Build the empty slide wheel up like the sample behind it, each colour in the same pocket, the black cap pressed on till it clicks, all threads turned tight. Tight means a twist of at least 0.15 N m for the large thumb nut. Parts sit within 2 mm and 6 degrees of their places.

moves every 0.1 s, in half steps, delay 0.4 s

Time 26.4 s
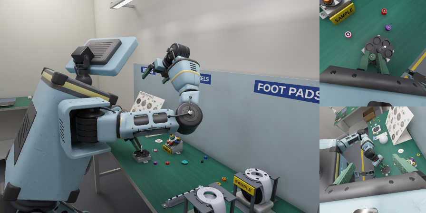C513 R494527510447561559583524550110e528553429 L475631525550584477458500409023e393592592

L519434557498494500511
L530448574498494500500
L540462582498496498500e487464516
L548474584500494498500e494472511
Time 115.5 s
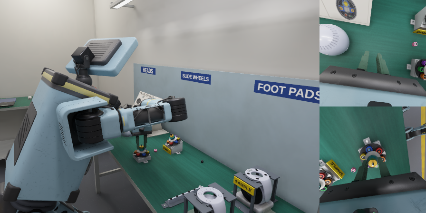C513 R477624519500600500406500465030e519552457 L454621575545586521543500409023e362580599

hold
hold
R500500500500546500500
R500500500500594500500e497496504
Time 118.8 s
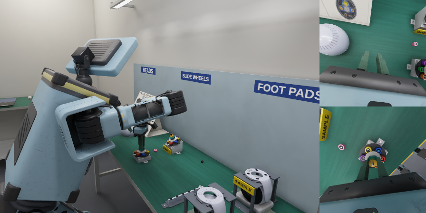C513 R477625519499600500461500408023e517545458 L455621575545586521542500409023e362580599

R500500500500492500500
R500500500500454500500
R500500500498412500500e500500500
R500500500498394500500
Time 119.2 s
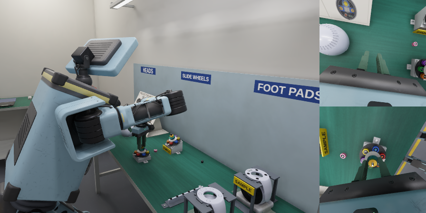C513 R477625519500600500447500415031e517545458 L454621575545586521542500409023e362580599

R500500502500392500500
R500500500500390500500
R500500498500390500500
R500500500500392500500
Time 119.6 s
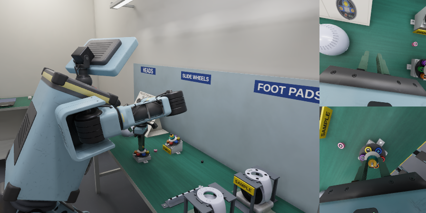C513 R477625519500600499499499400031e517546458 L454621575545586521543500409023e362579599

R500500500500392500500e500502500
R500500500500390500500
R500500500500390500500
R500500500500390500500
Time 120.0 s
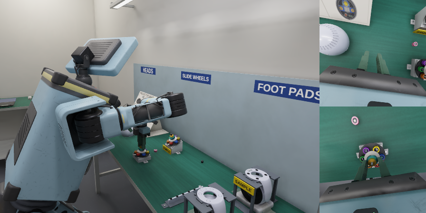C513 R477625519499600499573500432031e518548457 L454621575545586521543500409023e362580599

R500500500500390500500
R500500500500392500500e500498500
R500500500500392500500
R500500500498390500500
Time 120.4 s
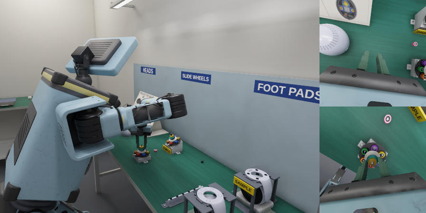C513 R477624519499600500600501509031e518549457 L454621575545586521543500409023e362579599

R500500500498390500500
R500500500500392500500
R500500500500392500500
R500500500500390500500
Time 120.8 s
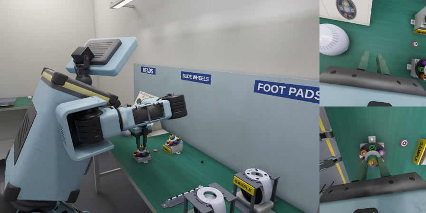C513 R477625519500600499560501580031e518549457 L454621575545586521542500409023e362580599

R500500500500390500500e500500500
R500500500500390500500
R500500500500392500500
R500500500500392500500
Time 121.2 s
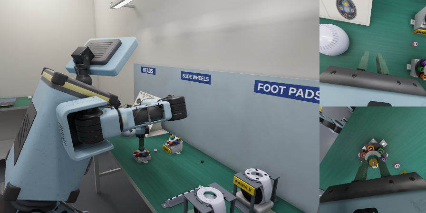C513 R477624519500600499482500598031e518551457 L454621575545586521542500409023e362580599

R500500500500390500500
R500500500498390500500e500496500
R500502500498394500500
R500500502500414500500
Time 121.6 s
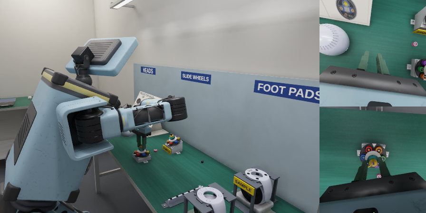C513 R477624519499600500415500553031e519552457 L454621575545586521543500409023e362580599

R500500500500438500500
R500500500500468500500
R500500500500490500500
hold
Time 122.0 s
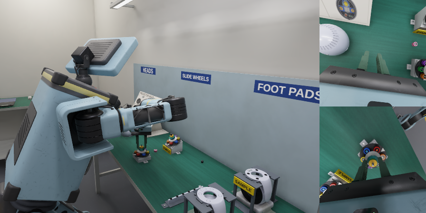C513 R477625519499600499402499479031e518552457 L454621575545586521543500409023e362580599

R500500500500500500469
hold
hold
hold
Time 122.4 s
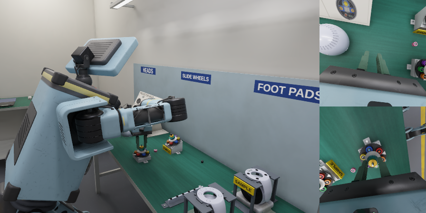C513 R477625519499600499406499465031e519552457 L454621575545586521543500409023e362580599

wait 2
R500500500500544500500
R500500500500586500500e500496500
R500500500500600500500
R500500500500602500500
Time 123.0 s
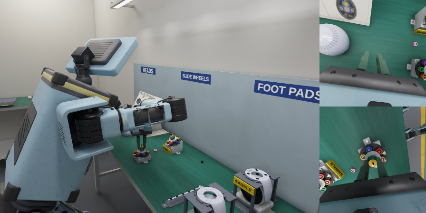C513 R477625519499600499406499465022e519552457 L454621575545586521543500409023e362580599

R500500500500602500500e500492498
R502500500500600500500
R502500500500600500500
R502500498500602498500
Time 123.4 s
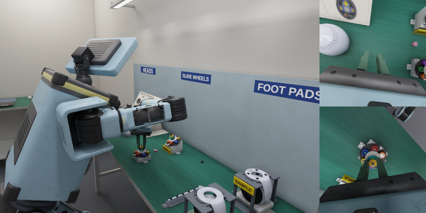C513 R477625519499600499406499535022e518552457 L454621575545586521542500409023e362580599

R502500498500602498500e500496500
R502500498500602500500
R502500498498602500500e500494500
R502500498498602500500
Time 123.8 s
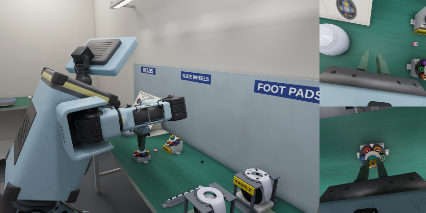C513 R477625519499600500457500590022e518551457 L454621575545586521543500409023e362580599

R502502498498602500500
R500502498500602500500e497494504
R500502498500602500500
R500502498498602500500
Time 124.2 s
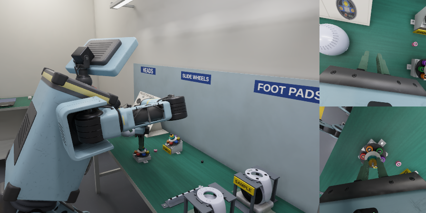C513 R477625519499600500532501595022e518550457 L454621575545586521543500409023e362580599

R500502498498602500500
R500500498500602500500e498492502
R500500498500602500500
R500500500500602500500
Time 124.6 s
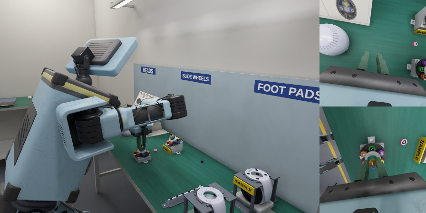C513 R477625519499600499589501545023e518549457 L454621575545586521543500409023e362580599

R500502500500602500500
R502500500500602498500e497490504
R502500500500604500500
R502500500500600500500
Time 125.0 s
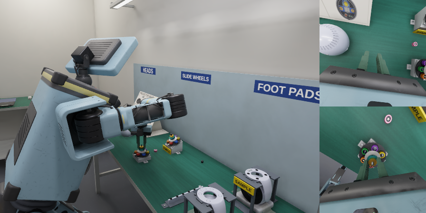C513 R477625519499600499596501471023e518549457 L454621575545586521543500409023e362579599

R502500498498580500500
R500500498498558500500e498488502
R500500498500532500500
hold
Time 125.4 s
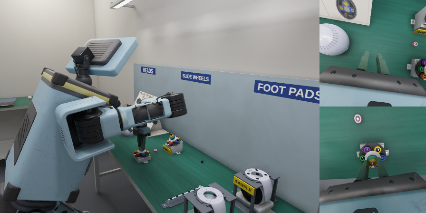C513 R477625519499600500548501412024e518548457 L454621575545586521543500409023e362580599

hold
hold
R500500498498536500500
R500500498498570500500
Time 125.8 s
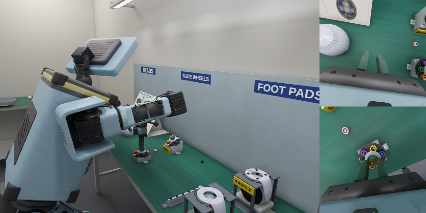C513 R477625519499600500523500403022e517546458 L454621575545586521543500409023e362580599

R502500498500582500500
R502500498500580500500
R500500498498566500500
R498500498498548500500e497494504
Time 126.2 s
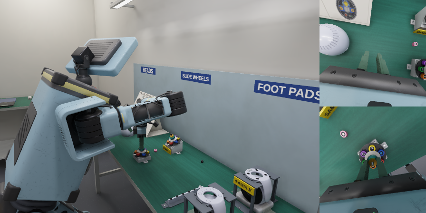C513 R477625519499600500498499400024e517546458 L454621575545586521543500409023e362580599

R498500500500526500500
hold
hold
hold
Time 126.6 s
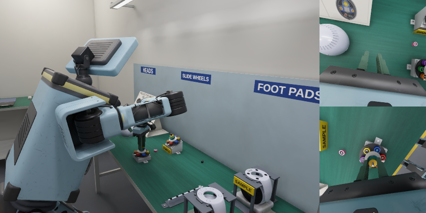C513 R477625519499600499451499413023e517545458 L454621575545587521543500409023e362580599

R500500498500500500510
R500500498500500500508
R500500500
hold
R500500502500484500500
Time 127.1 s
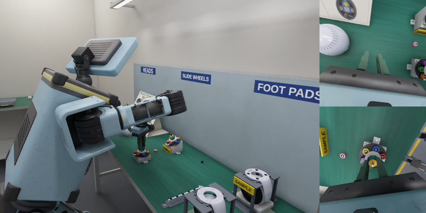C513 R477625519499600499448499415024e517545458 L455621575545586521542500409023e362580599

R500500500500454500500
R500500500500432500500
R500500500500424500500
R500500500500434500500
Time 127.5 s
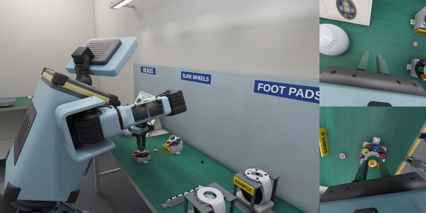C513 R477625519499600499449499414031e517545458 L454621575545586521543500409023e362580599

R500500500500450500500
R502488500500466500500e498488500
R504468499500482498500
R526456495502488492500
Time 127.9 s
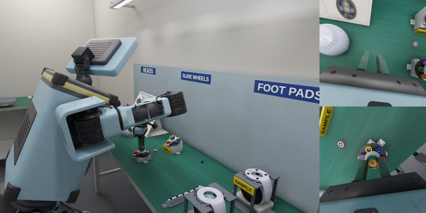C513 R477625519499600500496500400031e518547458 L454621575545586521543500409023e362580599

R561458490503482486500
R591468486504476482497
R606486483504474480500
R610500482506472481500
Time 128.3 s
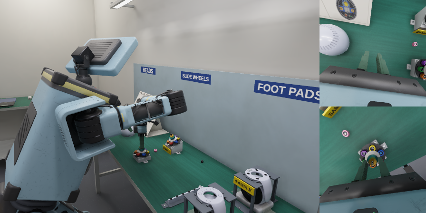C513 R478620518501600500519500402031e518542456 L454621575545586521543500409023e362580599

R610510482508472481500
R608514484510472482500
R606518483510472484500
R606520483510474484500e514510442
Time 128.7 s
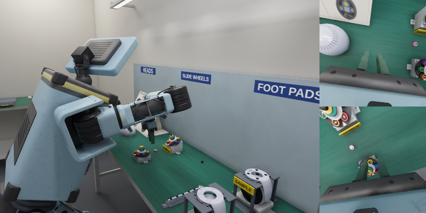C513 R498615515513599505537500407028e522539444 L454621575545586521542500409023e362580599

R603522485512474482500
R603520487512472482500
R603524485512472484500
R601528486513472486500
